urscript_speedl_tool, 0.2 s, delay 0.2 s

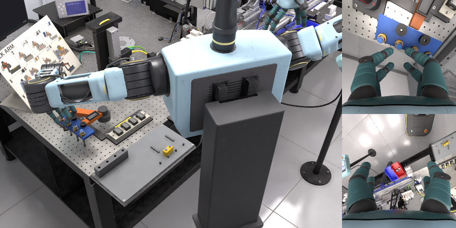R 396 683 1222, 0 100 0, -95 0 -30, 112, tips 19 -66 131, 19 66 131, -19 66 131, -19 -66 131. L -426 1033 1131, 0 100 0, 94 0 -35, 22, tips 19 19 131, 19 -19 132, -19 -19 131, -19 19 131. Base. Camera 1180, 0 67 75, 100 0 0

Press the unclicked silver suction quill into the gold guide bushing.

speedl(in_tool([0.000, 0.000, 0.000, 0.00, 0.00, 0.00]), a=5) # right
rq_move(0) # right
set_thumb([0.000, 0.000, 0.000]) # right
set_index([0.000, 0.000, 0.000]) # right
set_middle([0.000, 0.000, 0.000]) # right
set_ring([0.000, 0.000, 0.000]) # right
speedl(in_tool([0.005, 0.000, 0.044, 0.00, 0.00, 0.00]), a=5) # left
rq_move(205) # left
set_thumb([0.000, 0.000, 0.000]) # left
set_index([0.000, 0.000, 0.000]) # left
set_middle([0.000, 0.000, 0.000]) # left
set_ring([0.000, 0.000, 0.000]) # left
set_base([0.000, 0.000, 0.00])
